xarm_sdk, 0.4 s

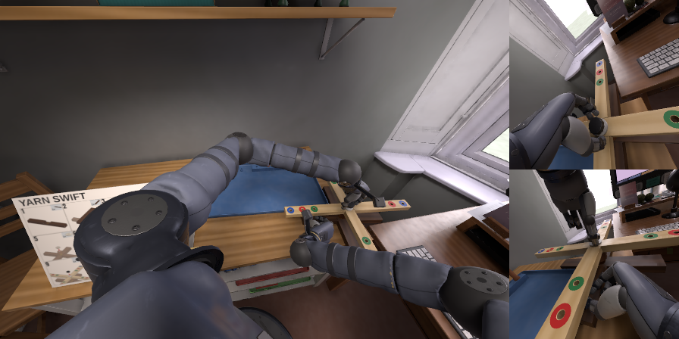R 522 147 34, 55 58 -60, 74 -68 1, 1, tips 19 34 124, 17 56 124, 6 44 73, -10 41 65, -21 39 58. L 616 78 112, 0 0 -100, -95 30 0, 40, tips 15 -19 125, 23 -74 126, 6 -74 125, -10 -41 65, -22 -40 58. Base. Head 46 44. Camera 104 59 638, 50 52 -69, 72 -69 0
right.set_servo_cartesian([521.7, 147.0, 33.6, 178.6, -53.2, 48.5])
right.set_gripper_position(10)
right.move_thumb(18.7, 33.6, 123.7)
right.move_index(17.1, 56.0, 123.9)
right.move_middle(6.5, 43.7, 73.0)
right.move_ring(-9.6, 40.8, 65.1)
right.move_little(-21.3, 39.1, 58.3)
left.set_servo_cartesian([615.7, 78.0, 111.7, 179.9, 0.0, -107.3])
left.set_gripper_position(355)
left.move_thumb(15.4, -19.1, 124.7)
left.move_index(23.3, -74.4, 125.7)
left.move_middle(6.0, -73.9, 125.1)
left.move_ring(-10.3, -41.0, 65.0)
left.move_little(-21.9, -39.7, 58.2)
base.move(0.0, 0.0, 0.0)
head.move(46.0, 43.7)

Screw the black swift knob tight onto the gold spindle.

right.set_servo_cartesian([520.1, 146.9, 22.0, 179.7, -51.9, 47.9])
right.set_gripper_position(49)
right.move_thumb(15.3, 32.2, 124.2)
right.move_index(15.0, 61.3, 125.5)
right.move_middle(6.5, 43.7, 72.6)
right.move_ring(-9.7, 40.8, 65.3)
right.move_little(-20.8, 39.1, 58.0)
left.set_servo_cartesian([618.5, 78.7, 111.0, 179.8, 0.1, -58.2])
left.set_gripper_position(354)
left.move_thumb(15.4, -18.6, 124.6)
left.move_index(23.3, -74.3, 125.7)
left.move_middle(6.0, -73.7, 125.1)
left.move_ring(-10.3, -40.0, 66.1)
left.move_little(-21.5, -38.7, 59.6)
